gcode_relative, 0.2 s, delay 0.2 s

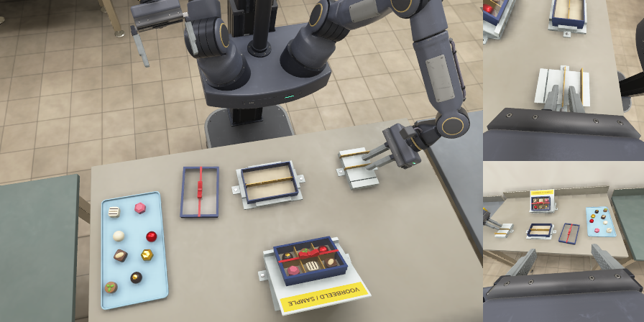R 233 -313 270, 81 11 -58, 12 -99 -3, 110. L 521 177 47, -3 -64 -76, -100 4 0, 20. Camera 827 -290 851, -43 12 -89, 22 97 3

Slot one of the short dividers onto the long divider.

T2 G91 G1 X0.0 Y0.2 Z-0.7 A0.0 B0.0 C0.0 S0.0
